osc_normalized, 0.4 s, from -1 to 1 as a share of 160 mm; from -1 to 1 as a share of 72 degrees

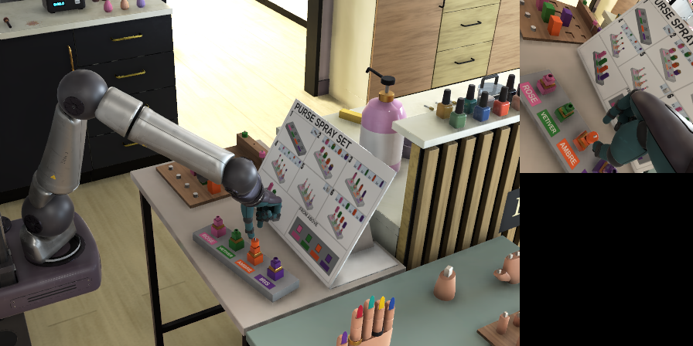R 490 -206 121, -1 0 -100, 79 61 -1, 19, tips 16 23 125, 15 70 126, 6 44 74, -10 40 66, -21 39 60. Base. Camera -84 -1344 1033, 39 76 -51, 89 -45 1

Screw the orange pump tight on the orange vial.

[0.001, -0.004, -0.006, 0.003, 0.000, 0.506, 0.62, 0.000, 0.000, 0.000, 0.000, 0.000, 0.000, 0.000, 0.000, 0.000, 0.000, 0.000, 0.000, 0.000, 0.000, 0.000, 0.000, 0.000, 0.000]
